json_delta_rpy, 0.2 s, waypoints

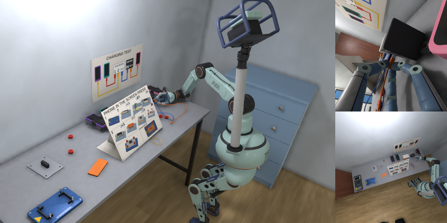R 590 -28 43, 45 89 -7, -14 -1 -99, 4, tips 0 -12 147, 5 6 144, -7 7 145. Base. Camera -390 1551 1072, 41 -75 -51, -84 -54 11

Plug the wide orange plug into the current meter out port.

{"arm": {"position": {"x": 2.9, "y": -0.9, "z": 0.0}, "grip": 0.04, "thumb": {"thumb_x": 0.0, "thumb_y": 18.9, "thumb_z": -10.9}, "index": {"index_x": -15.6, "index_y": -12.2, "index_z": -11.9}, "middle": {"middle_x": 18.1, "middle_y": -14.0, "middle_z": -14.0}}, "base": {"forward": 0.1, "left": 0.0, "turn_left": 0.0}}
